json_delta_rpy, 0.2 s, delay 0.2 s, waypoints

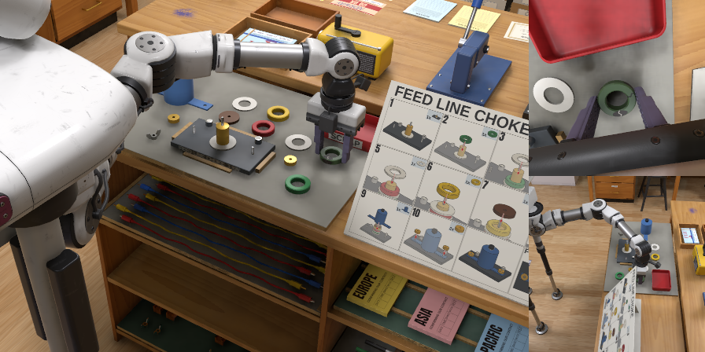R 846 -111 36, 1 0 -100, 11 -99 0, 51. Base. Camera -223 -704 929, 64 46 -62, 59 -80 2

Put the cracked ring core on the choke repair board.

{"arm": {"position": {"x": 0.2, "y": 1.4, "z": -9.5}, "rotation": {"roll": 0.2, "pitch": -0.1, "yaw": 0.7}, "grip": 0.62}, "base": {"forward": -0.7, "left": 0.6, "turn_left": 0.0}}
